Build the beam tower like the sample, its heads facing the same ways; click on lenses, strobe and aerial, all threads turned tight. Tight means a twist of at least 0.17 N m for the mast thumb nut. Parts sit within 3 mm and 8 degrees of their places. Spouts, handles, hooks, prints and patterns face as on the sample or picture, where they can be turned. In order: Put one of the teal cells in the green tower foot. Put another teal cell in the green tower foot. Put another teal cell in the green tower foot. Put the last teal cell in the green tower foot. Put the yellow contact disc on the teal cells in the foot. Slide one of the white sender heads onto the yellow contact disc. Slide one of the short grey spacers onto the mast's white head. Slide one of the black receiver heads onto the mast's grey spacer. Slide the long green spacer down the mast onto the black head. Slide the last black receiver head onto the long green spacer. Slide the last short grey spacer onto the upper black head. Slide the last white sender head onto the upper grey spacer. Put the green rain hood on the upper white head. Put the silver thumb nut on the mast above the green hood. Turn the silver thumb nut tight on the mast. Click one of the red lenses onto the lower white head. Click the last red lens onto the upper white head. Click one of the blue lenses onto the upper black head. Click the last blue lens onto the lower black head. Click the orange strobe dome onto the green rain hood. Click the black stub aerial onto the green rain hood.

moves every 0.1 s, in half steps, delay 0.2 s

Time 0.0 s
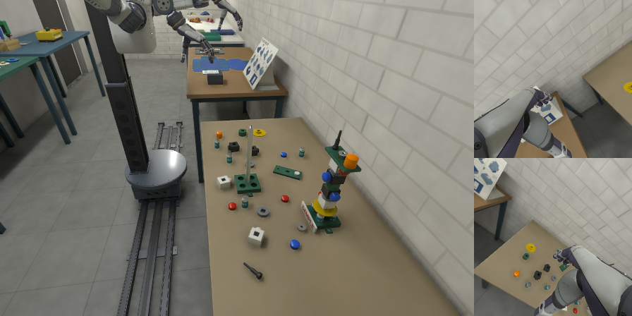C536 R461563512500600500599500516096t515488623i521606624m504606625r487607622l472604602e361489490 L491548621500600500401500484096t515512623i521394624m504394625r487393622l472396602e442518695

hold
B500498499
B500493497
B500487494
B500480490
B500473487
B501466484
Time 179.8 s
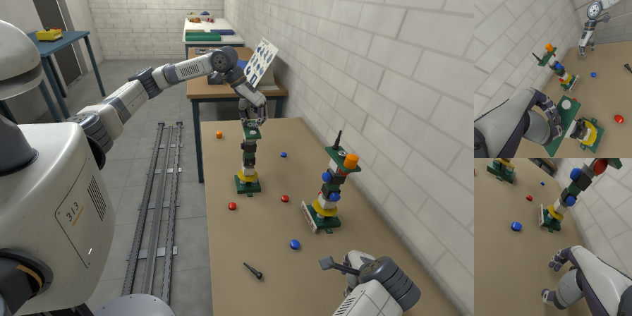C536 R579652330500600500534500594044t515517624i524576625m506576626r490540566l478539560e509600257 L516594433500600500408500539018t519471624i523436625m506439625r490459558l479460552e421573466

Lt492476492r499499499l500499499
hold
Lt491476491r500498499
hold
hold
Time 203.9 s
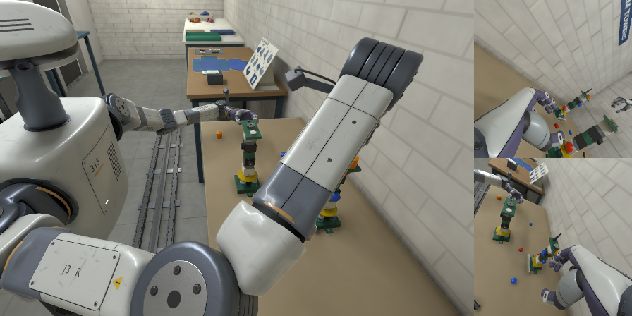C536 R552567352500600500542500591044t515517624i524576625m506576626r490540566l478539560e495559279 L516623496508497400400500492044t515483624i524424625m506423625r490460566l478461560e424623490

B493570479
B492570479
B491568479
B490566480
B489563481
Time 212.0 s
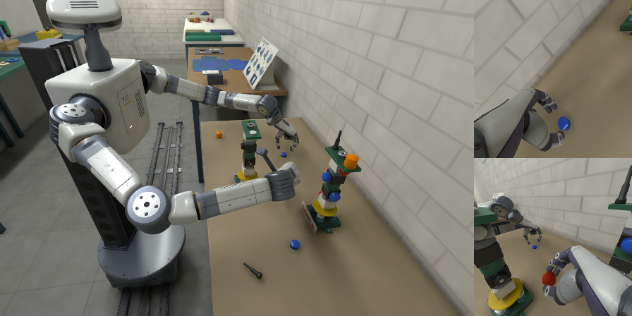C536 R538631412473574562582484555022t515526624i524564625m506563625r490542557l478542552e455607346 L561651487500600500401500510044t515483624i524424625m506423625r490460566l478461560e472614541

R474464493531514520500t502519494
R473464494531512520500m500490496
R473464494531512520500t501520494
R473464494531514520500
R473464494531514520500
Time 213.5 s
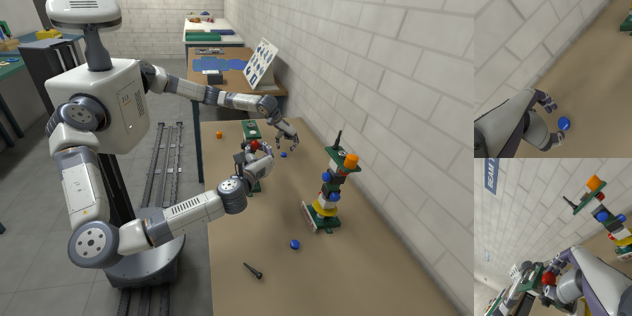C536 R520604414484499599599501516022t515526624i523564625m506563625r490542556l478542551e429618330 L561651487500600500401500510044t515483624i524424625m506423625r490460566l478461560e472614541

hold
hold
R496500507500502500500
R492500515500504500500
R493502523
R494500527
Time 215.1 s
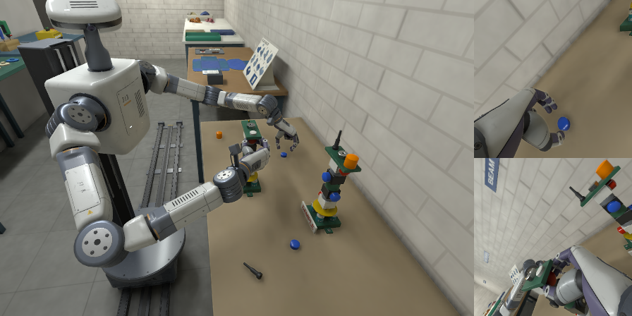C536 R518604423485499599599501515022t515526624i523564625m506563625r490542556l478542551e431619331 L561651487500600500401500510044t515483624i524424625m506423625r490460566l478461560e473614541

hold
Rt500511497i499495498m500495498 L500512503
R500500503t501500500i499500500m500499500 L501524501500498500500
Rt500498500i500502500m500502500 L501534501
R499500501t500496500i500504500m500504500 L500536500t500495500i500505500m500505500
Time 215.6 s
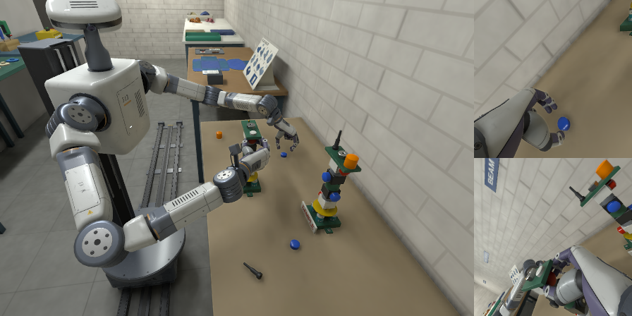C536 R518604423485499599599501515022t515526624i524564625m506563625r490542556l478542551e431619331 L561652487500600500401500510044t515483624i524424625m506423625r490460566l478461560e472615541

R499500499t500494500i500509500m500510500r500499502l500499501 L500532500
R500500494m500510500r500497503l500500503 L500524500t500495500m500505500
R502500489t500499500i500505500m500506500r500498506l500499504 Lt500496500i500505500m500505500
R503500481t500509500i500494500m500493500r500499508l501498507 Lt500496500m500505500
R502500480t500514500i500489500m500488500l501498506 Li500505500m500505500
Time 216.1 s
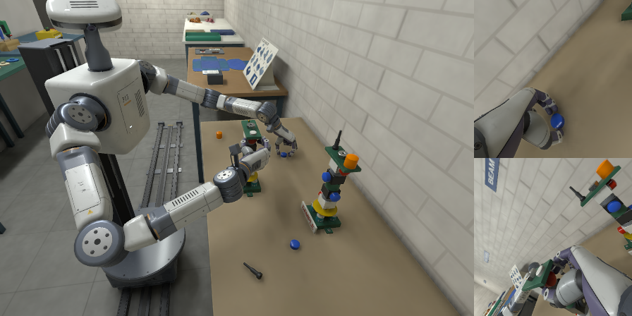C536 R518604423485499599599501515038t515519624i524572625m506572625r490541558l478541552e431619332 L562660487500600500400500510035t515478624i524428625m506428625r490460566l478461560e471618540

R502500483t500513500i500488500m500488500 Lt500496500i500505500m500505500
R501500490t500506500i500494500m500495500 Lt500495500i500505500m500505500
Rt501506498i499497499m500497499l501500500 Lt500495500i500505500m500505500
Rt501513496i499494498m500493497r500500497l500500497 Lt500498500i500501500m500501500
Rt502519493i498491497m500490496l501500497 Lt501490498i499503499m500504498r500499499l501500499
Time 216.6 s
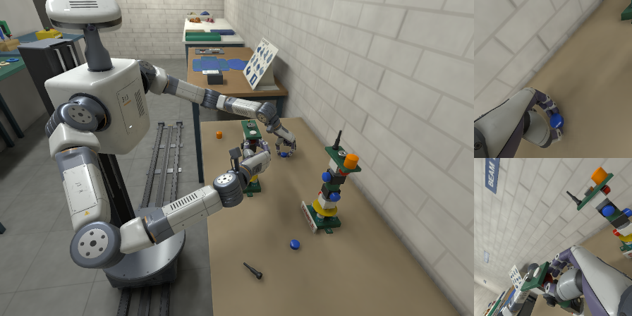C536 R518604419485499599599501515014t515532625i524561625m506561625r490540566l479539559e429619331 L562660487500600500400500510026t515476625i524435625m506435626r490460566l478461560e471618540

Rt499499502i501498501m500498501r500500501l500500501 Lt502482495i499507498m500507497r500500497l501500497
R499500504t499492503i501504502m500503502 Lt502476493i498510497m499510496
R498500514t499494503i501502501m500503502r500501500l500500501 Lt502478493r500500497
R496500523500498500500t500497501r500500501l500500501 Lt502478493i498512496m499511495r500500497l501499497
R492498527t501507498i499496499m500498500r500500499l500500499 Lr500500497
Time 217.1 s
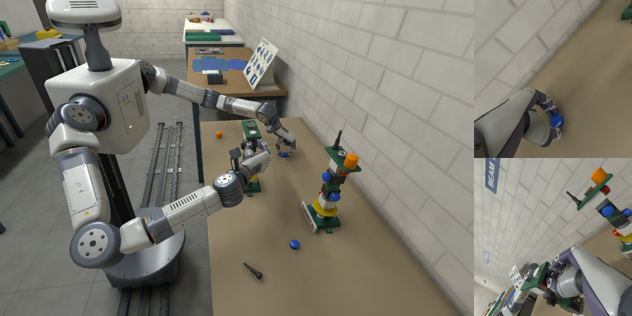C536 R518604419485499599599501515002t515540623i524557625m506556625r490540565l479539559e429619331 L562660487500600500400500510022t515474624i524436626m506436625r490460563l479461557e471618540

R488498535500496500500t501506498r500500498l500500498 Lr500500497
R485498540e511494502 Lm500511496r500500497l500500498
R484498545497494500500r500500497l500500498e513494504
R485498540r500501498l500501498e510498504
R488500535500496500500i500498499e506502505 Lr499499498l500499498
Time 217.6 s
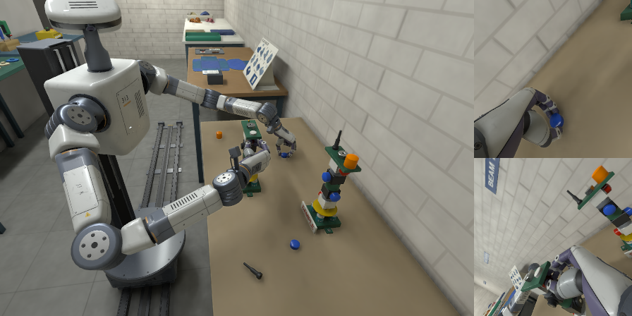C536 R518604420486498599599501514004t515537624i523557625m506556623r490540563l479539557e430619331 L562660486500600500400500510022t514473624i523436625m505437625r491460559l479460554e471618540

R490500523t500501499i500503500m500503501r499500500l501500500
R495500512500498500500t500491500i501510501m500511502r500500502l500500502
R497500503t500484501i501515501m500516502r500499505 Lr500498499l500499499
R500500497500500500500t500483501i501515501m500517503r500499503l500500502
R501500499i500512500m501517503r500500502
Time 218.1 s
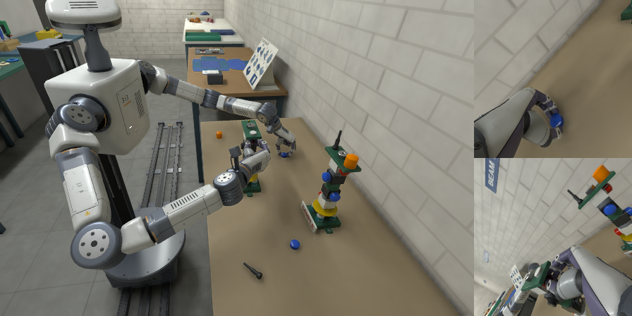C536 R518604420485499599599501515007t515537623i523559625m506557623r490541562l479540556e430618331 L562660487500600500400500510022t515473624i523436625m506437625r490459557l479459551e471618540

R501502501t500496500i500505500m500505501r500500501l500500501
R502502510i499500500m501500500l500500501 L500502500
R501502517t500508500i500495500m500495500l501499501
R501502517t500506500i500494500m500494500l501499501
R499500513t500505500i500494500m500495500
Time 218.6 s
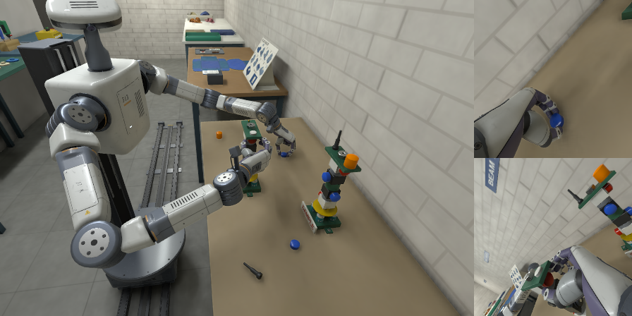C536 R518604421485499599599501515040t515520624i524575626m506574626r490540566l478540559e430619331 L562660487500600500400500509022t515473624i523436625m506437625r490458556l478459551e471618540

Rt500499500i500494500m500494500
Ri500494500m500494500
Ri500494500m500494500
Ri500499500m500497500 Lt501478493r500499500
Rt501509498i499496498m500497498r500500499l500500499
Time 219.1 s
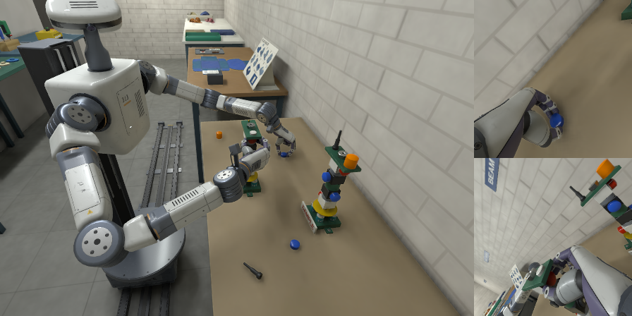C536 R518604423485499599599501515027t515524624i524566626m506566626r490540566l479539560e431619331 L562660487500600500400500510022t515473624i523436625m506437625r490458556l478459551e471618540

R500500500t502517496i499492497m499493496r500500497l500500498
R500500497t502523493i498489496m499490495l501500497
R501500493t502521494r500500497
Ri498489497r500500497l501501497
Rm500490496r500500497
Rr500500497l500500498
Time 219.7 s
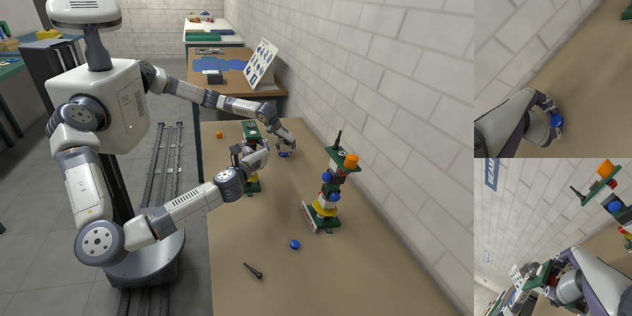C536 R518604423485499599599501515023t515527624i523564625m506564625r490540563l479539557e431619331 L562660487500600500400500510022t515473624i523436625m506437625r490457556l478459551e471618540

Rr500500497l500500498
hold
R501502496t501510497i499494498m500495498r500500499 L500492500
R500502500t500501500i499500500m500499500r500500502l500500501 L500472500501500496500
R501500501t500498500i500502500m500502500r500500502 L487454491504502487500
Rt500496500i500504500m500505500 L462450477509504475500
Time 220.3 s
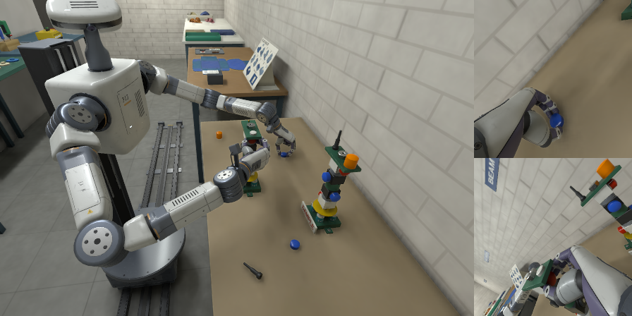C536 R518604423485499599599501515023t515526624i523564625m506564625r491540559l479540553e431619331 L561660487500600500400500510022t514473624i523436625m506437625r490457556l478459551e471618540

R502502489t500493500i500509500m500510500r500500502l500500502 L439458466511506467500e475510537
R504500469t500493500i500508500m500508500r500500503l500500503 L429462463511506464500e472514534
R509504451492502500500t500498500r499501504 L426466460511504464500e474518523
R515510444476504500500 L425466457511504464500e478520513
R523518445466504499500t500499500i500503500m500503500r500500502l500500502 L425468457511506464500
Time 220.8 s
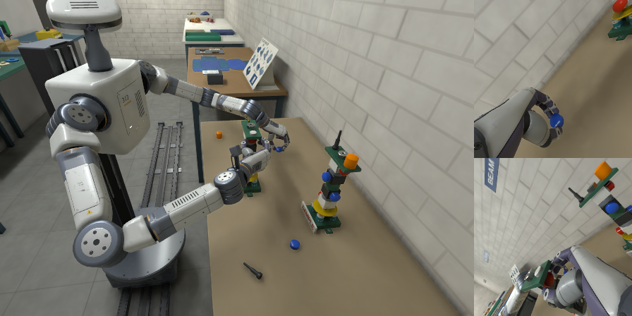C536 R518604421485499599599501515039t515519624i523572626m506573625r491540562l479540556e430619331 L552648481522597507403521514022t514473624i523436625m506437625r490457556l478459551e467619547

R527522449462504498500 L427470459511506464500
R529528453460506499500r500500501 L428470460512504463500
R529532453460506499500l500500501 L428468460512504463500
R529532453460504499500 L428470457512506463500e495522482
R529532456460504499500 L428470457511506464500e499520477
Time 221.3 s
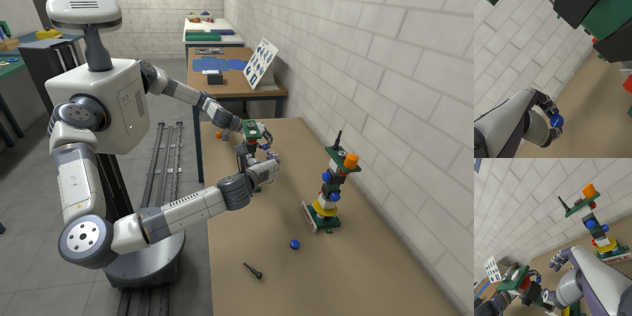C536 R524610407489527596599504511044t515517624i523576626m506576625r490540565l478540559e430608325 L534639471553583514416550521022t514473624i523436625m506437625r490457556l478459551e461625548

R530534457459506498500 L431470457511504464500e500522470
R530534457459506498500 L431472457512504463500e500526465
R530534457460504499500 L432472453512504463500e501524460
R530534457460504499500 L435472450512506463500e503522457
R530534460462504498500 L440470447512506463500e506518452
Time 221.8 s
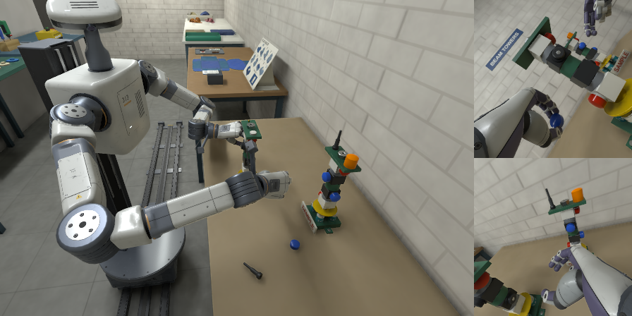C536 R532620395493558581600506504045t515517624i523577626m506576625r490540566l478540559e434600325 L516630460578560518438572530022t514473624i523436625m506437625r490457556l478459551e461631542

R529534459462506498500 L445472445512504463500e509516449
R529536459460506499500 L453472439512504463500e512512441
R530536460459504498500 L465474431512504463500e516506437
R530538460459504498500 L480476426511506464500e519500437
R530536460460506499500 L493478424511506464500e521494438
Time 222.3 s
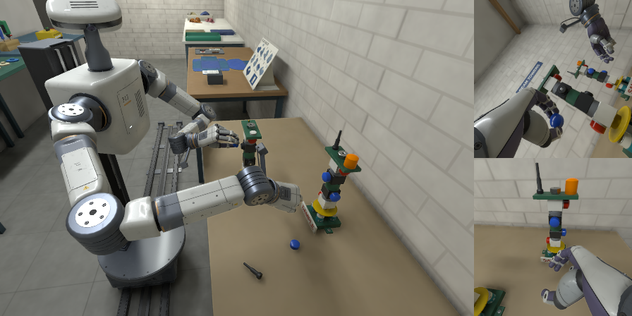C536 R540630383496583556600506498045t515517624i523577626m506576625r490540566l478540559e439595327 L501621446594528519466585541022t514473624i523436625m506437625r490457556l478459551e462636529

R529538462460506499500 L510484441510504471500e520488456
R529538462460504499500 L527490470506502481500
R529540464462504498500 L529496494
R529540464462504498500 L519500503501502499500
R521542471466504499500e525498523
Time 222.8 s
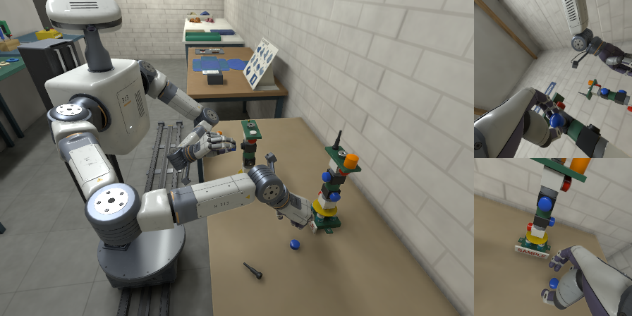C536 R547640371498597524600503493045t515517624i523577626m506576625r490540566l478540559e446592332 L501615430598500517492587549022t514473624i523436625m506437625r490457556l478459551e467634517

R512542484477504498500e514502515
R504532496
R501518499496500499500
hold
R500500500500500500500
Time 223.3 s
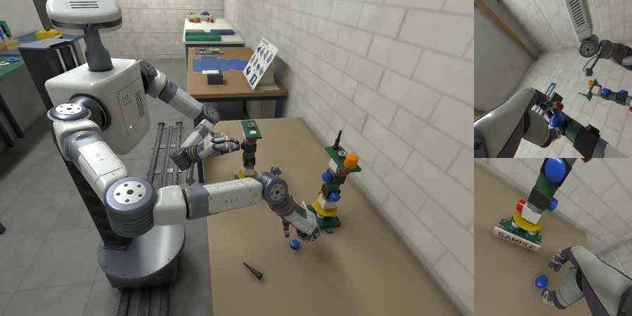C536 R552651364500600500599500489045t515517624i523577626m506576625r490540566l478540559e451593336 L503615431599499516493587550022t514473624i523436625m506437625r490457556l478459551e468633518

hold
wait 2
L503498500501498496500
L506498500501496493500
L510498501
L511500502500500497500
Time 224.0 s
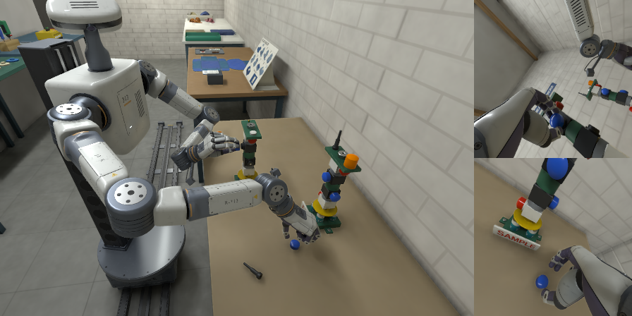C536 R552651364500600500599500489045t515517624i523577626m506576625r490540566l478540559e451593336 L503615431599498517493586550022t514473624i523436625m506437625r490457556l478459551e468633518

L511500502
L510500501
L511500502
L511498502
L507498501
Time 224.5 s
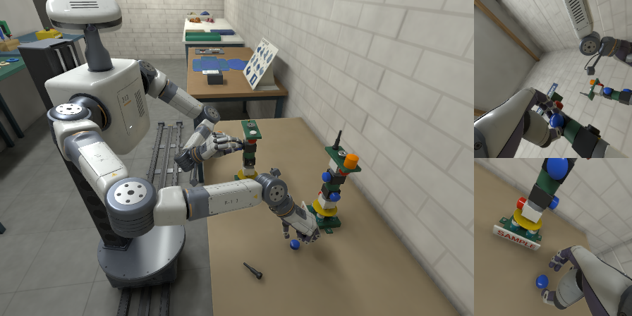C536 R552651364500600500599500489045t515517624i523577626m506576625r490540566l478540559e451593336 L506615431598495518495586550022t514473624i523436625m506437625r490457556l478459551e468633518

hold
hold
R501512501 Lt502483496i499509498m500508497
R501524501 L503500500t501494499i500503499m500503499
R501536501 Lt500501500i500499500m500499500
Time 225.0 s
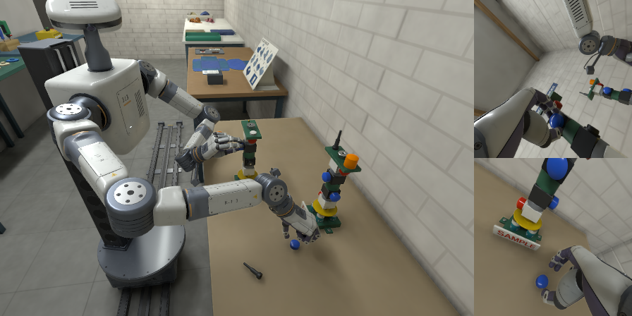C536 R552651364500600500599500489045t515517624i523577626m506576625r490540566l478540559e451593336 L506615431598495518495587550022t514474624i523437625m506437625r490457556l478459551e468633518

R500538500t500505500i500495500m500495500 L503500500t500503500i500496500m500497500
R500532500 L500500500t500504500i500495500m500495500
R500522500i500495500m500495500 L497500500t501506500i500492500m500490500r500502503l500500503
R500510500t500504500i500495500m500495500 L489500498t501504500r500503504l500501503
Rt500504500i501495500m500495500 L481500497t501491500i500506500m501507500r500502509l501502508
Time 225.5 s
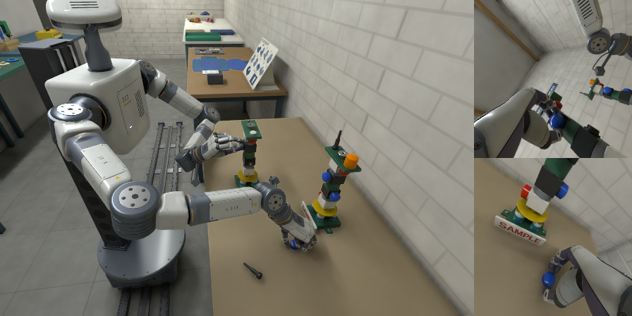C536 R552659364500600500599500489036t515521624i523572626m506572625r490540566l478540559e451597337 L506615431598495518495587550030t513478624i524432625m506433625r490457556l478459551e468633518

Ri501495500m500495500 L479502497t501485500i500511500m501512500
Rt500504500i500494500m500495500 L481504497i500512500m500513500e500502494
Rt500504500i500494500m500495500 Lt500495500i500505500
Rt500502500i500494500m500498500 Lt500496500i500505500m500504500
Ri500498500 Lt500499499i500501499m500502499
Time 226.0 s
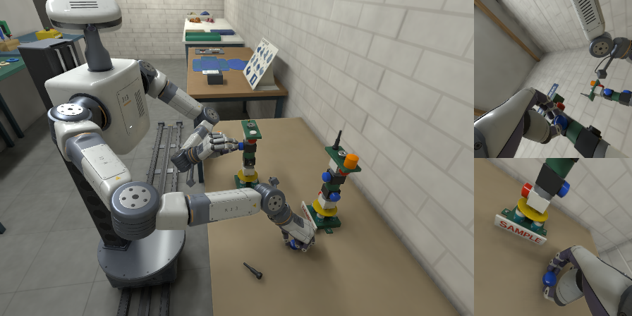C536 R552660364500600500599500489026t515524624i524565626m506565625r490540566l478540559e451597338 L502615430598495518495587550012t515467625i524439625m506440626r490459565l479461559e467634517

Rt501510498i499496498m500496498r500500499l501500499 Lt501491498i499505499m500505498r500500499l500500499
Rt502518495i498493497m500492497r500500497l501500497 L503500500t500496499i499502500m500502499r500501500l500501500
Rt502524493i498490496m500490496 L506500500t501490497i499505499m500505498r500500498l500500499
Rt502522493r500500497 L513502504t499503501i500499501m500499501r500500501l500500501
Ri498489497m500490496r500500497l501500498 L522504506499498501500t500497499i500502499m500502499r499500500l500499500
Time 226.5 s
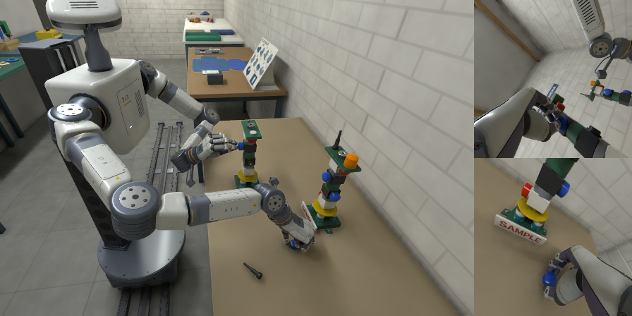C536 R552660364500600500599500489023t515526624i524563625m506564625r490540564l479540558e451597338 L502615430598495518495587550001t516461623i523444625m506445624r490460565l479461559e468634516

Rl501501498 L527504508t499506502i501498501m500497501r500500502l500500501
Rr500500497l500500498 L534504509500496503500t499507503i501498501m500497502r500500501
Rr500500497l500500498 L539506514m500497502
L542506513t500502501i499502499m500500501r500500499l500500499
Rr500501497l500501498 Lt501498499i499505498m500502499r500500497l501500497
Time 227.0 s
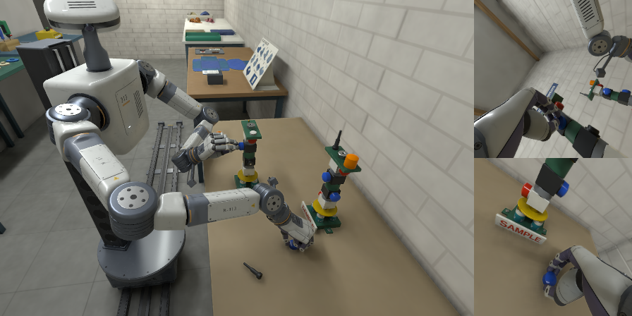C536 R551659364501600500599499489022t515527624i523563626m507564625r490540560l479540554e451597338 L503616430598496518494587550000t515458622i524443626m506446624r490460566l479461559e467634517

L536504511r500500498l501500498
L525502509500498500500t500504501i500499500m500497501
Rr500501499l500501499 L513502504t500514503i501490501m500488502r500500501l500500501
L506500503501500499500t500521503i501486500m500482502r500500502l500500502
L500498500t500523503i500485500m500482502
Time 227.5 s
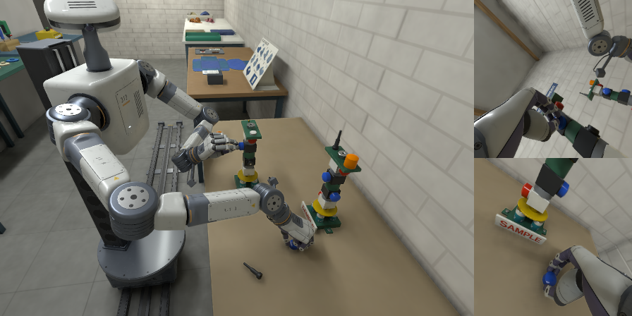C536 R552660364500600500599500489022t515527624i523563626m507564625r490541557l478541552e451597338 L503616431598496518494587550000t515457621i524444625m506445623r490460564l479461557e467634517

Rr499501499 Lt499519501
L501500499t500506500m500497500e505494497
L508498500t500501500
L517496502t500492500i500505500m500505500
L517498502t500493500i500505500m500505500
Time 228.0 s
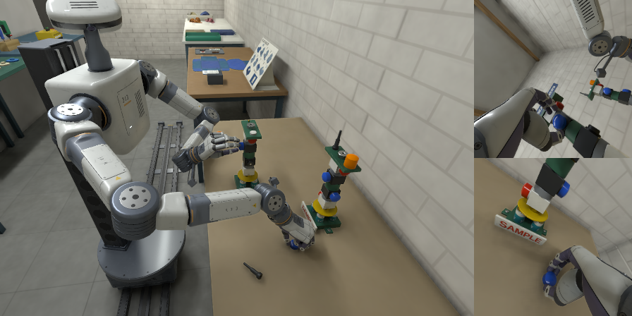C536 R552660364500600500599500489022t515526624i523563626m507564625r490542556l478542551e451597338 L504615431598496518495586550039t515481624i524427625m506426626r490460566l479461559e468634517

L513500501i500505500m500505500
L507500501t500501500i500505500m500506500
Li500505500m500505500
Li500505500m500506500
L500500500i500505500m500506500
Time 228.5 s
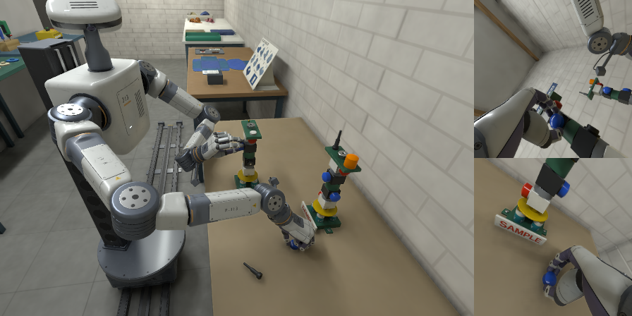C536 R552660364500600500599500489022t515526624i523563626m507564625r490542556l478542551e451597338 L507615431598496518495586550027t515477624i524434625m506434626r490460566l479461559e468632518

Li499500500m500506500
Lt501494499i499502499m500502498
L497502500t501485497i499506498m500505497r500500498l500500498
L494502500t502480495i499510497m500508495r500500497
L494500497t501485497i499508498m500507497l501500497
L494500497t501485496i499509497m500508496r500500497
Lt501483495i498510497m499509496r500500497l501499498
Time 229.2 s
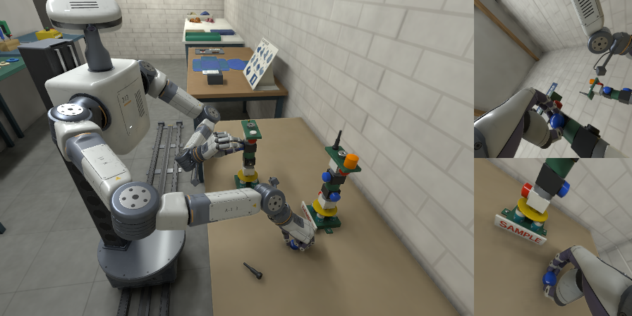C536 R552660364500600500599500489022t515526624i523563626m507564625r490542556l478542551e451597338 L506615431598496518495586550023t515475624i524436625m506437626r490460564l479461558e468632518

Lt501480494i498511496m499510495l500500498
Lr500500497l500500498
R500492500501500501500 L499500499t501490498i499506498m500505498r500500499l500500499
R500474500504500501500 L501500499t501500500i501500500m501500500r500500501l500500501
R495460506513498501500 L503500500t500503500i500498500m501498500
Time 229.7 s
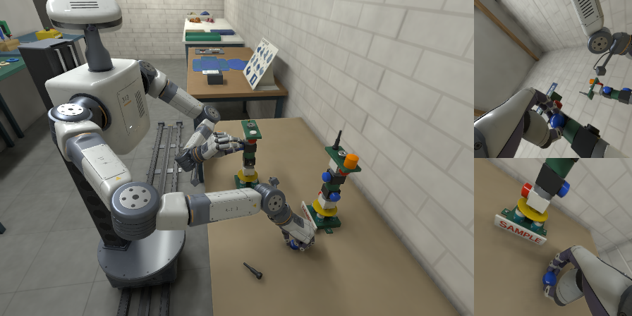C536 R552660364500600500599500489022t515526624i523563626m506564625r490542556l478542551e451597338 L506615431598496518494586550022t515474624i524437625m506438625r490460560l479461554e468632518

R487460518524496500500 Lt500504500i500496500m500496500
R480466528534496501500 L490498496t500507500i500490500m500489500r500500502l500500502
R475474534538494502500e475500477 L470492495i500490500m500488500
R471476538540494501500e475502477 L446484492503504505500t500507500i500490500m500489500r500500502
R470476540540494501500 L429478490508510515500t500503500m500495500r500500502l500500502e498504496
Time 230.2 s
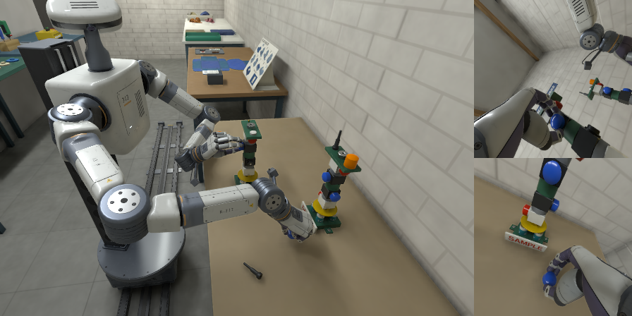C536 R549651369499598519600502492022t515526624i523563626m506564625r490542556l478542551e448596334 L505615431598496518495586550036t515480624i524430625m506430626r490460562l479461556e468633518

R470480540538494502500 L442466502511516523500r500500502
R472480540538494502500 L476448524514518526500r500500502l500500502
R471482541538496502500 L514436545516518527500
R471482541540496501500 L538434556516518527500e526430588
R470482543540494501500 L549440563513520528500e520414604
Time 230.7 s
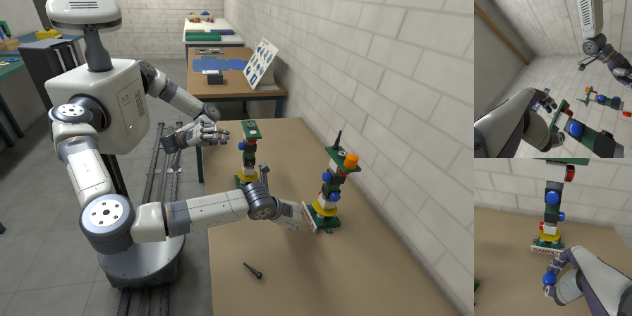C536 R542645381496586551600505499022t515526624i523563626m506564625r490542556l478542551e442598329 L494606432599511507487580559047t515485624i524422625m506422625r490460565l478461559e469632520

R471484541540494501500 L550452570513520528500e504408619
R471484541538494502500 L542466578514518529500e481410628
R471484541538494502500 L534478587514518529500e456408635
R470484543538494502500 L523492594514520529500e429406638
R470486543538494502500 L515504594514520529500
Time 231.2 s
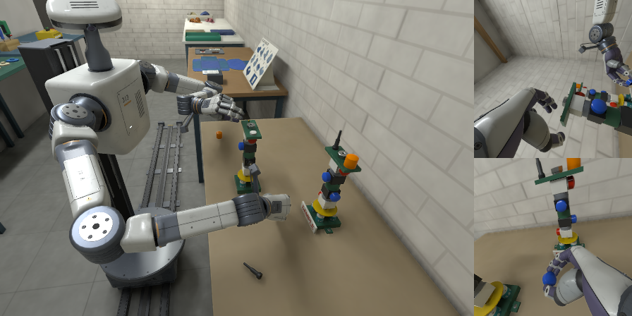C536 R534640393493563577600505505022t515526624i523563626m506564625r490542556l478542551e435605327 L505594450593536494479567571047t515485624i524422625m506422625r490460566l478461559e471611547

R471484544540494501500 L511510596514518529500
R471484544540496501500 L508516596516518530500
R471486544538496502500t501521494i499489496m499490496r500501500 L504520595514518529500
R473488543536494502500 L499522588513518528500
R477488541536494502500 L497524581511516526500
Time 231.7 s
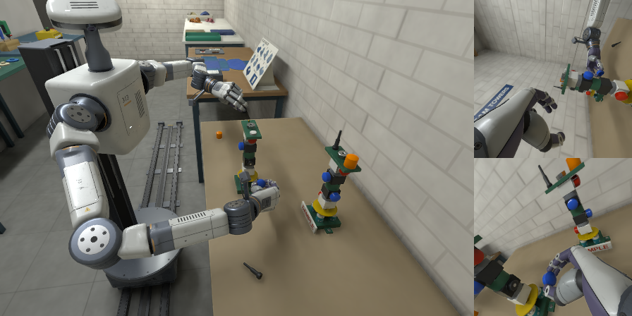C536 R526635405488534593599504511022t515526624i523563626m506564625r490542556l478542551e430615329 L508597474580559486477550583047t515485624i524422625m506422625r490460566l478461559e448589579

R478490539534496501500 L498522574511516523500
R479492535530496500500 L496522567511514523500
R482494535521496500500 L494526567511514523500
R488498537514498502500e496532526 L490532571513516525500
R493500532507500501500 L486538576514518526500
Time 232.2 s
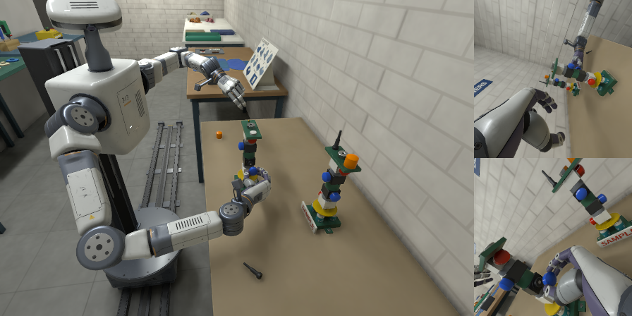C536 R520631415484506599599500516022t514526624i524562625m506564625r490543556l478542551e427627335 L507603494563576483480537591047t515485624i524422625m506422625r490460566l478461559e426580589

R498500517503500500500 L480542573514520529500
L474548571514520529500
L469554564514520529500
L463562556514520529500
L457566542514520529500
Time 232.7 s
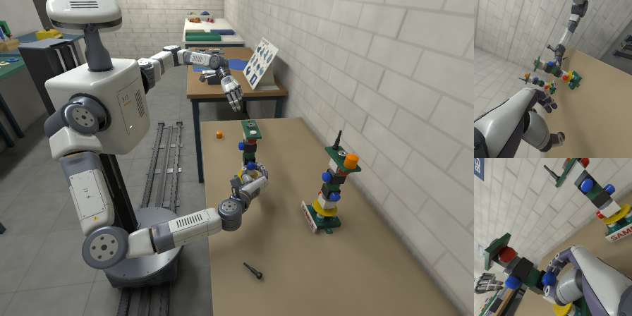C536 R519630420483501599599500517022t514526624i524562625m506564625r490543556l478542551e426632339 L502615513541590485488521597047t515485624i524422625m506422625r490460566l478461559e417579591

L453570531516518527500
L450570522516518527500
L450572517516518527500
L451570515514518529500
L462566512513514525500
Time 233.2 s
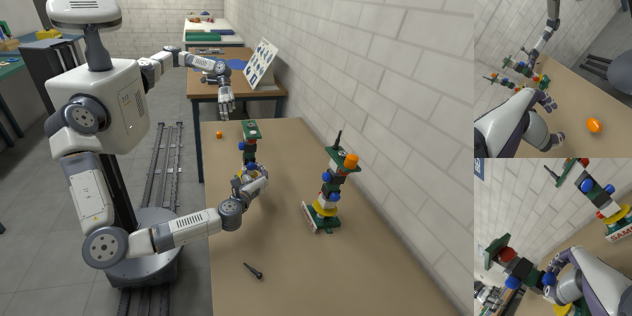C536 R519630420483501599599500517022t514526624i524562625m506564625r490543556l478542551e426632339 L489633523515599493501507600047t515485624i524422625m506422625r490460566l478461559e416579592

Rt503521494i498490497 L478556507508508515500
L490540502505506507500
L497520500
hold
hold
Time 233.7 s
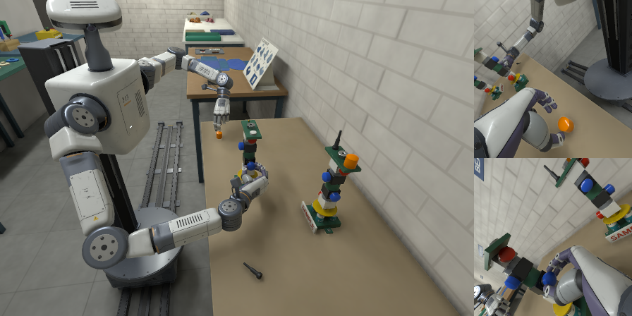C536 R519630420483501599599500517022t515526624i524563625m506564625r490543556l478542551e426632338 L481647525500600500511500599047t515485624i524422625m506422625r490460566l478461559e420582591

hold
hold
hold
L501498499
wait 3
R499500504
R499500507
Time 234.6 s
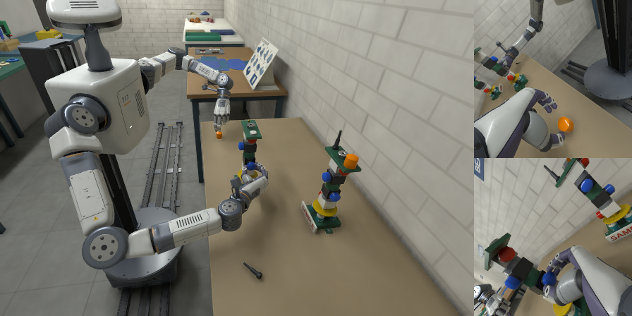C536 R519630420483501599599500517022t515526624i524563625m506564625r490543556l478542551e426632338 L482647525500600500511500599047t515485624i524422625m506422625r490460566l478461559e421582591

R499502510
R499500510
R498500511
R498500511
R499500510
